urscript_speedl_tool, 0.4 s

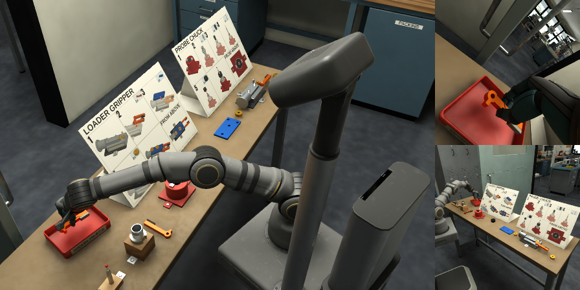R -417 983 759, 0 100 0, -74 0 67, 8, tips 13 28 105, 18 49 106, 3 50 105. Base. Camera 1048, 0 67 74, 100 -1 0

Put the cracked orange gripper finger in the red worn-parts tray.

speedl(in_tool([-0.006, -0.004, 0.090, -0.01, -0.17, 0.00]), a=5)
rq_move(255)
set_thumb([0.000, 0.000, 0.000])
set_index([0.000, 0.000, 0.000])
set_middle([0.000, 0.000, 0.000])
set_base([0.000, 0.000, 0.000])
